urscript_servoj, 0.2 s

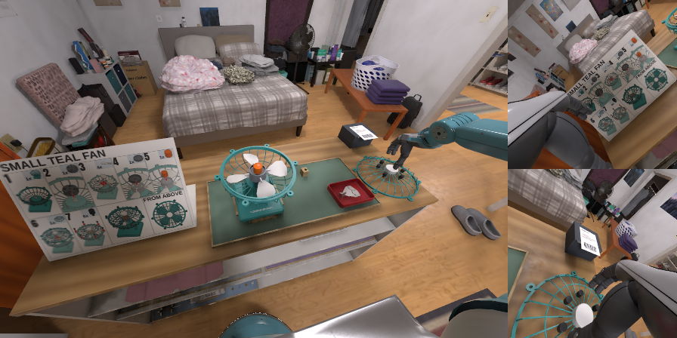R joints 110 81 -121 71 77 -40 35, 494 -662 111, -1 1 -100, 82 -57 -2, 73, tips 15 3 124, 24 91 126, 6 90 125. L joints -5 63 68 138 89 -111 24, 300 426 317, 0 0 -100, -100 0 0, 96, tips 15 12 123, 21 -106 124, 4 -106 125. Torso joints 273. Base. Head -14 46. Camera 160 -20 550, 68 -17 -72, -25 -97 0
servoj([1.9157, 1.4175, -2.1052, 1.2438, 1.3482, -0.6949, 0.6184]) # right
rq_move(62) # right
set_thumb([0.015, 0.003, 0.124]) # right
set_index([0.024, 0.091, 0.126]) # right
set_middle([0.006, 0.090, 0.125]) # right
servoj([-0.0905, 1.1075, 1.1925, 2.4036, 1.5559, -1.9451, 0.4242]) # left
rq_move(0) # left
set_thumb([0.015, 0.012, 0.123]) # left
set_index([0.021, -0.106, 0.124]) # left
set_middle([0.004, -0.106, 0.125]) # left
set_torso([0.273])
set_base([0.000, 0.000, 0.0000])
set_head([-0.2501, 0.7993])

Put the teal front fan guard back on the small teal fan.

servoj([1.8026, 1.3581, -2.0909, 1.0421, 1.6326, -0.5754, 0.3048]) # right
rq_move(63) # right
set_index([0.024, 0.090, 0.125]) # right
set_base([0.000, 0.000, 0.0001])
